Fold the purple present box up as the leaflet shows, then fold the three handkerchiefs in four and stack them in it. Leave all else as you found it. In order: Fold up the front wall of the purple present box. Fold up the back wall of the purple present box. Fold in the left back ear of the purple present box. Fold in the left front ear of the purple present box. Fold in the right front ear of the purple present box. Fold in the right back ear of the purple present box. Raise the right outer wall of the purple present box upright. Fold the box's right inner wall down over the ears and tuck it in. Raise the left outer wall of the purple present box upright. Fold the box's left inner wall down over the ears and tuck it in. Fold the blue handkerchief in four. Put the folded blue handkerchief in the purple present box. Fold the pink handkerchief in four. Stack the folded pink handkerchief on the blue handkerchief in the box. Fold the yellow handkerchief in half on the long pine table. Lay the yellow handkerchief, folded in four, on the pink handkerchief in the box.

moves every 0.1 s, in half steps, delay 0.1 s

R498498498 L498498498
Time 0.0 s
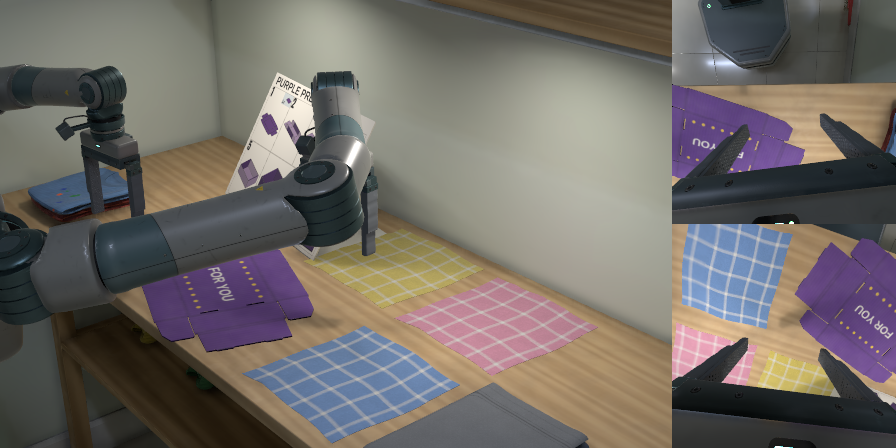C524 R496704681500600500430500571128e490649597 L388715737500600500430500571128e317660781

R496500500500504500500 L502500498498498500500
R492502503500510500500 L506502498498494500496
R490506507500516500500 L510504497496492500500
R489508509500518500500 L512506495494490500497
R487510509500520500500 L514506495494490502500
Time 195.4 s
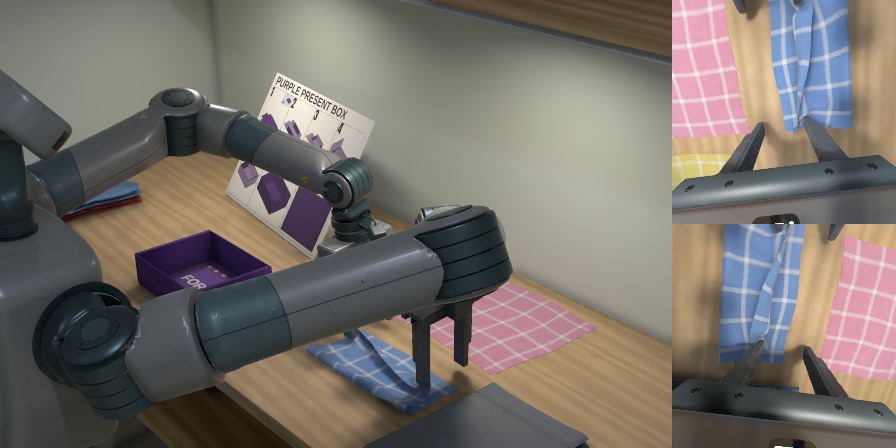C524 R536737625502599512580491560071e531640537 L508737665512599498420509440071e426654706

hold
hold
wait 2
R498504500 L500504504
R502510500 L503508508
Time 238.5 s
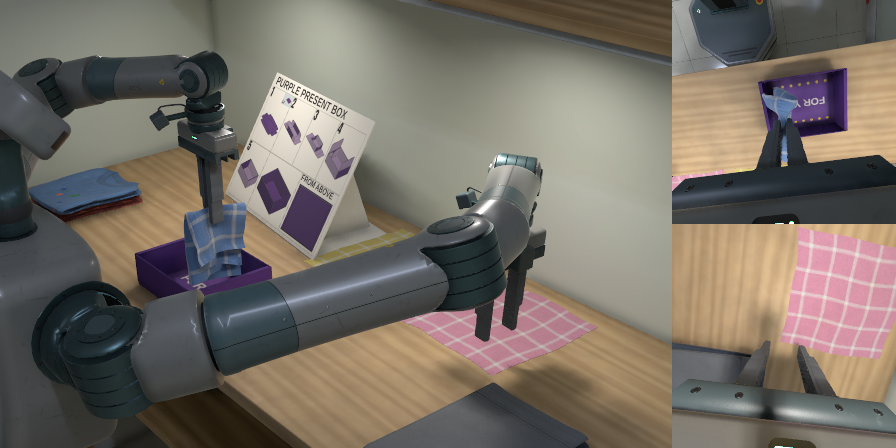C524 R557722631493600505580503560049e532649547 L440699699500600500440500580009e362646731

hold
hold
hold
hold
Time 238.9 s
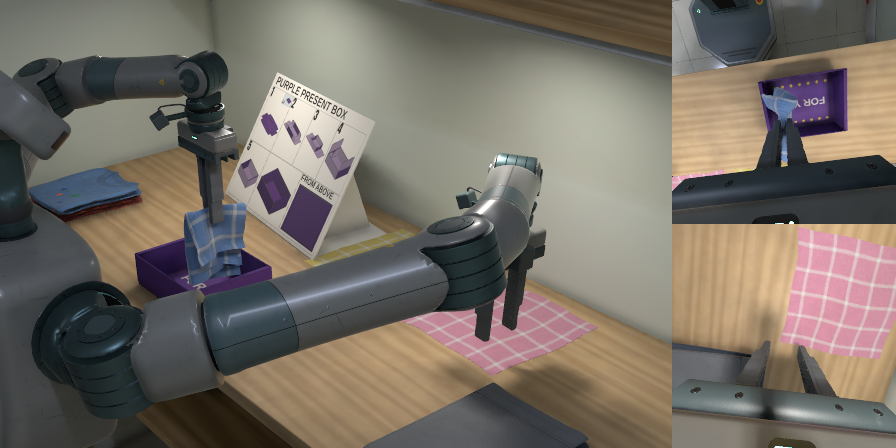C524 R557722631493600505580503560049e532649547 L440699699500600500440500580009e362646731

hold
hold
hold
hold
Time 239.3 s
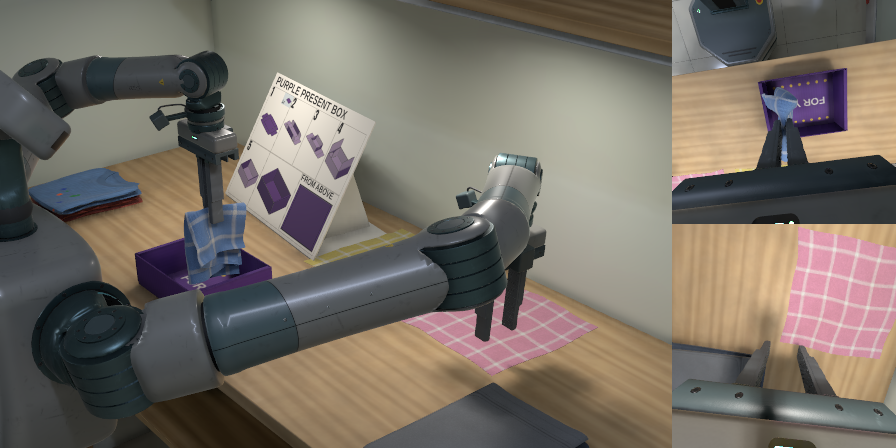C524 R557722631493600505580503560049e532649547 L440699699500600500440500580009e362646731

hold
hold
hold
hold
hold
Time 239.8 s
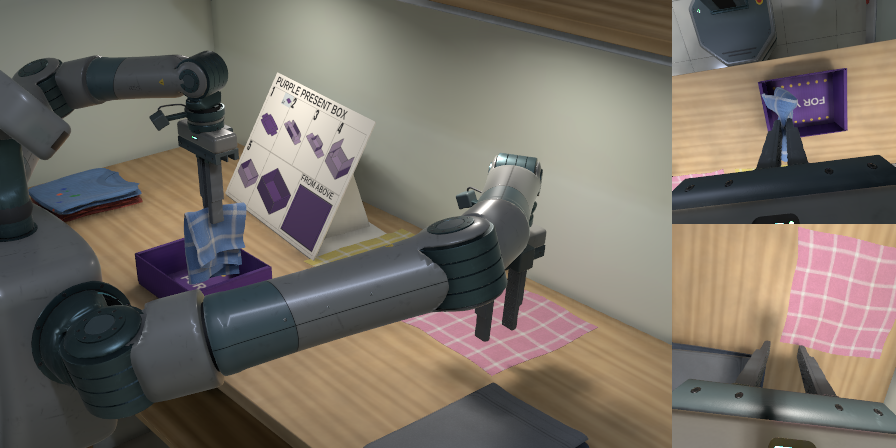C524 R557722631493600505580503560049e532649547 L440699699500600500440500580009e362646731

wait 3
L502506496e504498500
L504516494
L506524494
L506530494
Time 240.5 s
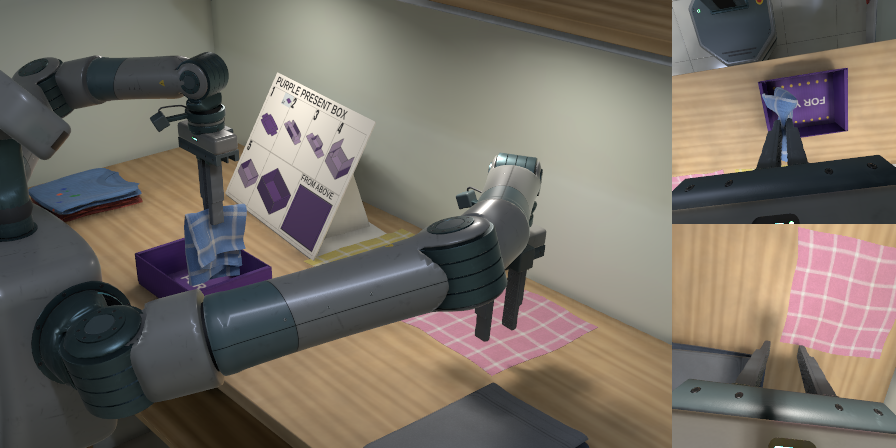C524 R557722631493600505580503560049e532649547 L440700699500600500440499580009e363646731

L504534496
L504538496498500498500
L502544496
L500550498
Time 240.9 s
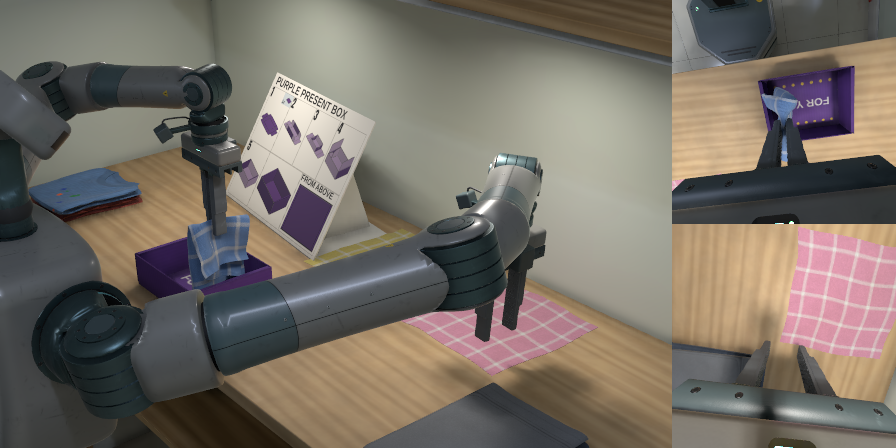C524 R557722631493600505580503560049e532649547 L441705698500600500440500580009e364648731

L494552504
L489554513
L480552523
L472550532e468526504
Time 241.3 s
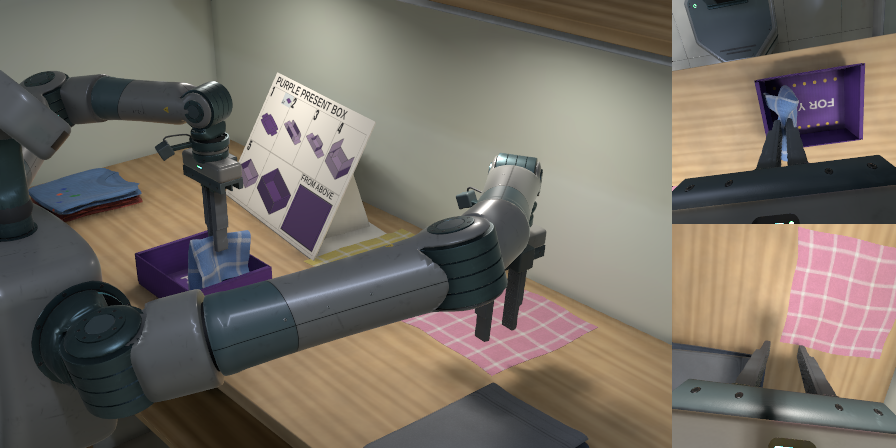C524 R557722631493600505580503560049e532649547 L441714699500600499440501580009e362653732

L467546538
L467546540
L467544540
L469544538
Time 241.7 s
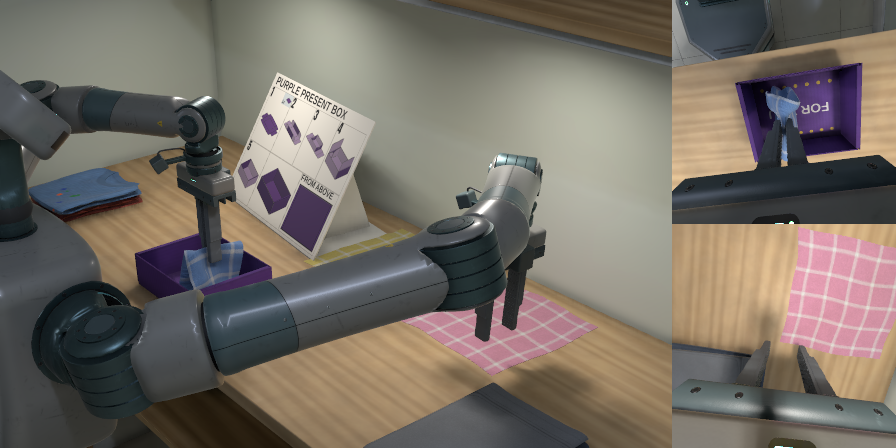C524 R557722631493600505580503560049e532649547 L437721704500600499440501580009e356657733

L470542536
L472540534
L476536530
L480532525
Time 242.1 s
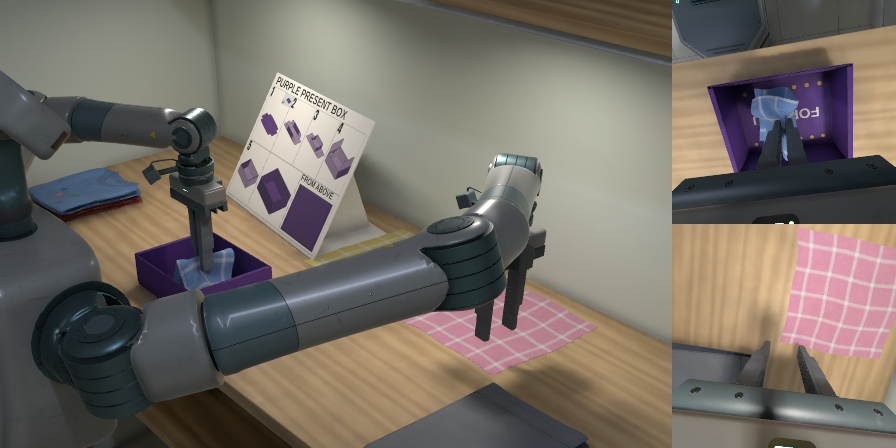C524 R557722631493600505580503560049e532649547 L432729711500600499440501580009e349661733

L481530521
L485526517
L485524515
L489522513
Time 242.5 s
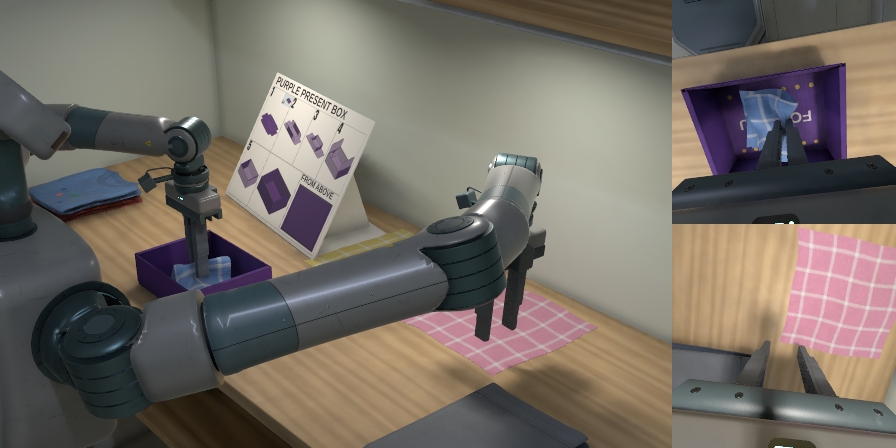C524 R557722631493600505580503560049e532649547 L429734715501600499440501580009e345664733

L493516509
hold
hold
hold
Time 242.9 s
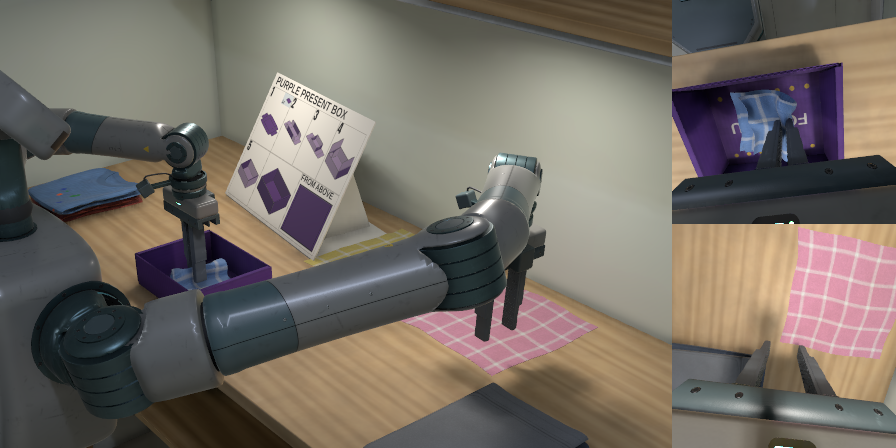C524 R557722631493600505580503560049e532649547 L427737717501600499440501580009e343666733

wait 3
L498500498502498502500
L496500500504498504513
L496502502
L496502502504500504522
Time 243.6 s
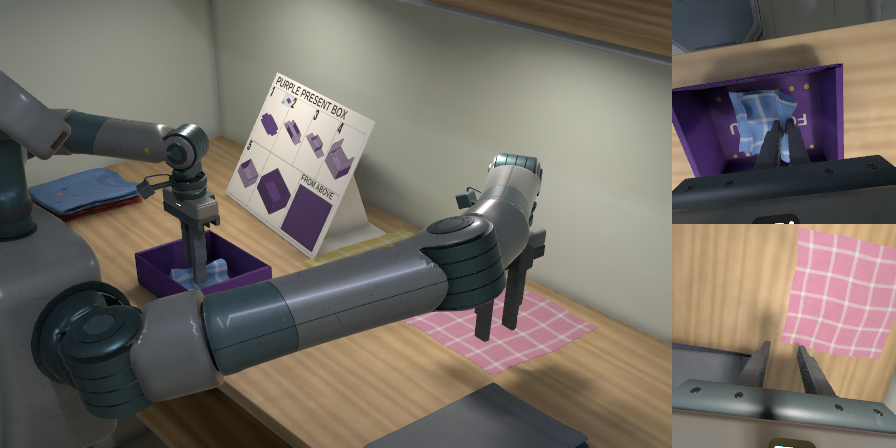C524 R557722631493600505580503560049e532649547 L427738717499600501439499580022e344666733

L496500504504500504500
L496498502504500504513
L496496502504500504500
L496496502504500504513
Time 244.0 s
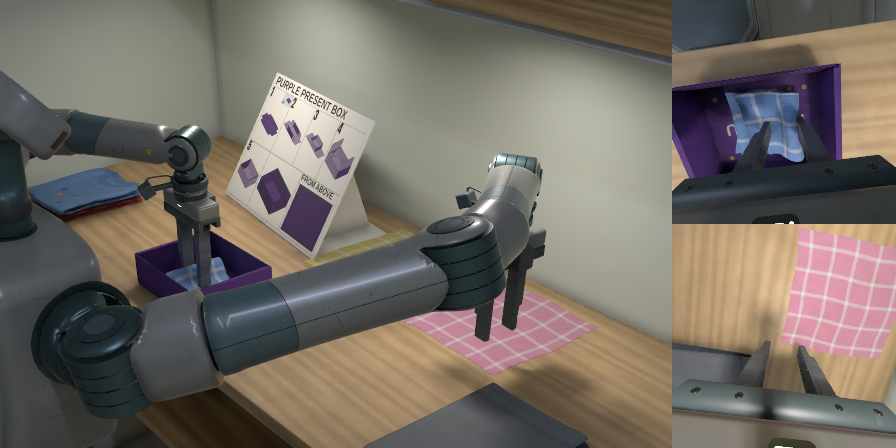C524 R557722631493600505580503560049e532649547 L427738718497600503439496579048e345666733

hold
L498494500
L498486498
L498472498e500486500
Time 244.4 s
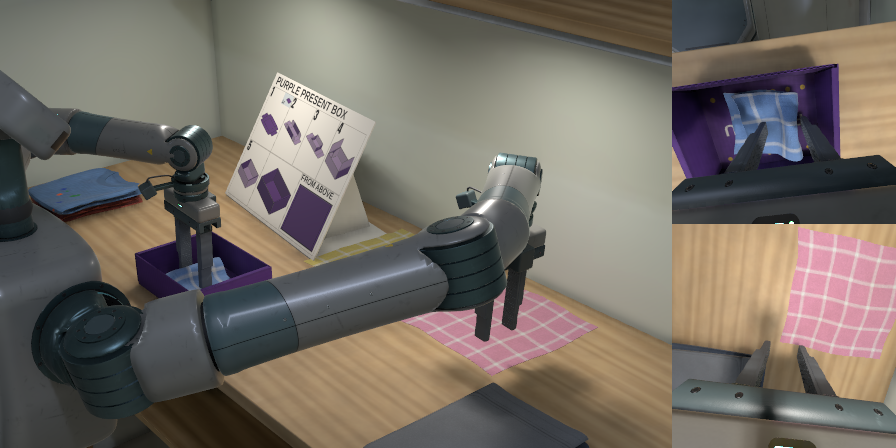C524 R557722631493600505580503560049e532649547 L426738718496600504439494579060e346665733

L498450498e504472498
Re498498506 L500434498e502470498
L500444498
hold
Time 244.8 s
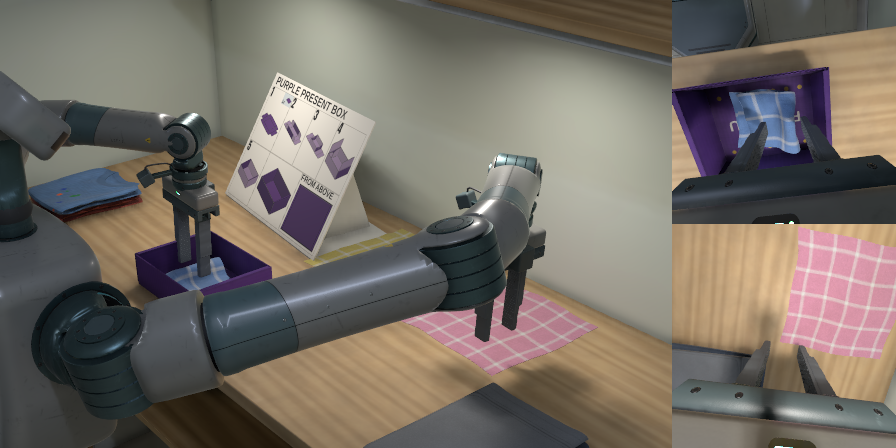C524 R557722631493600505580503560049e532649547 L426732718496600504439494579060e345662733

L498486498
hold
hold
L510498495500500498500
L522500493498500496500
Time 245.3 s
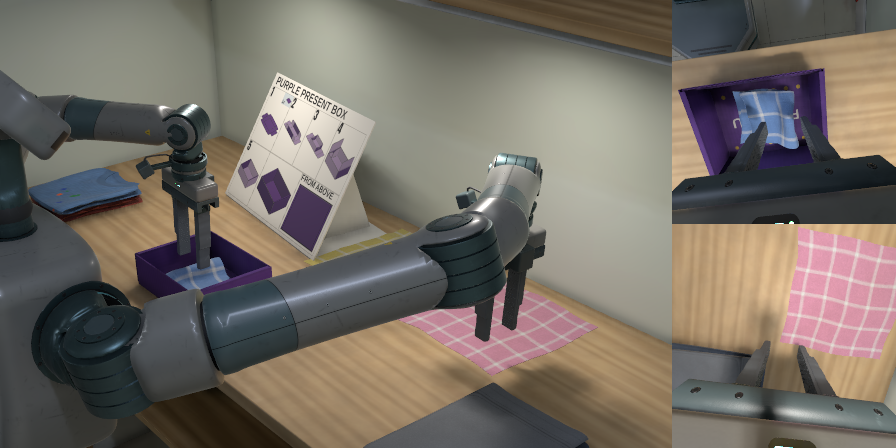C524 R557722631493600505580503560049e532648547 L426728718496600504439494579060e345661733

L536504492496502494500
L540510491494502494500
L536518492
L526524494496500496500
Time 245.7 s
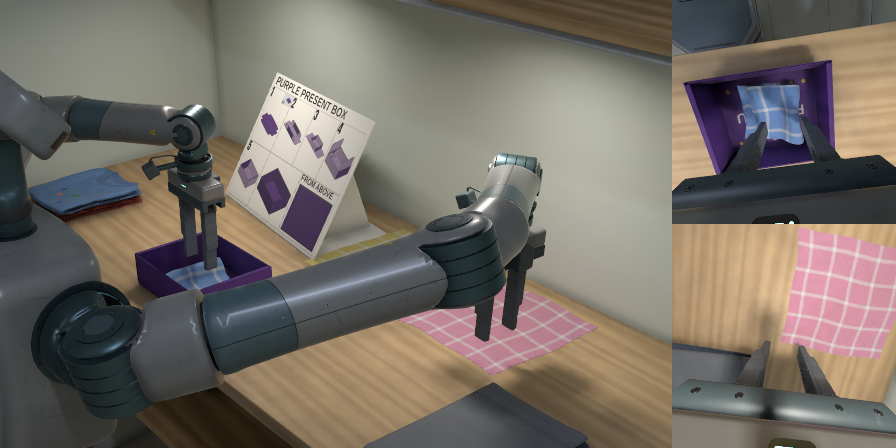C524 R557722631493600505580503560049e532648547 L430729717498600502440497580060e348661733

L516534497
L506540500
L504540500
L502536500
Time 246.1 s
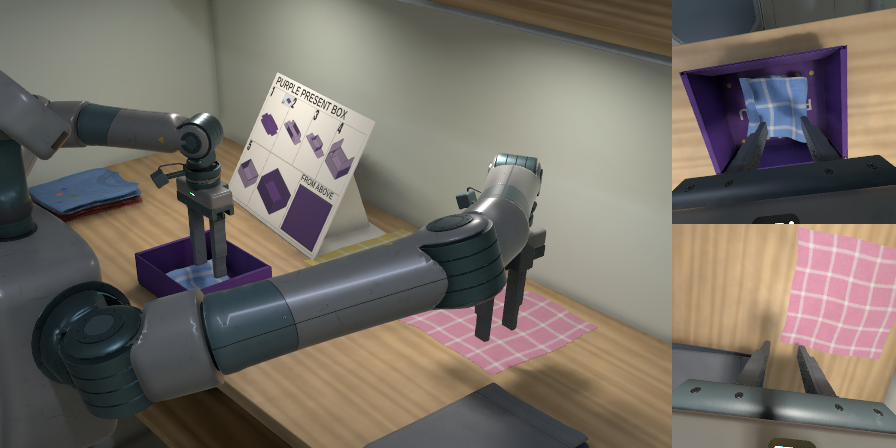C524 R557722631493600505580503560049e532648547 L434734717500600500440500580060e351663734

L500526498
L500512498
L500488496
L500464496
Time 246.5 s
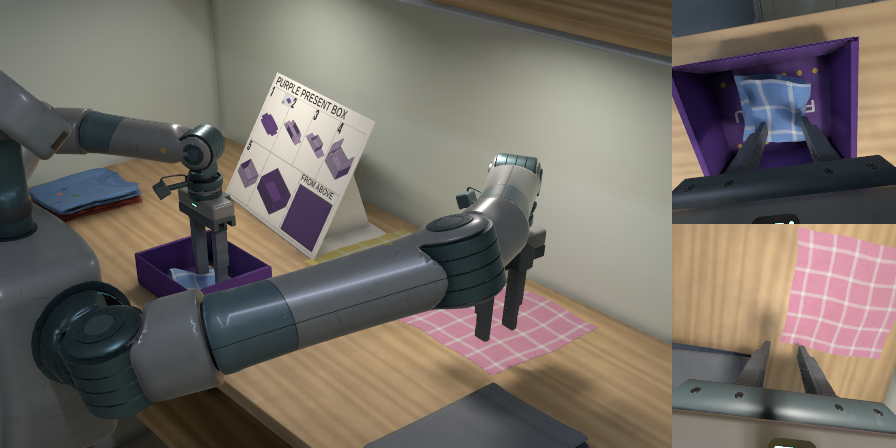C524 R557722631493600505580503560049e532648547 L434739717500600500440500580060e351665734

L502438494e508468497
L505420490
L509420485
L509430483
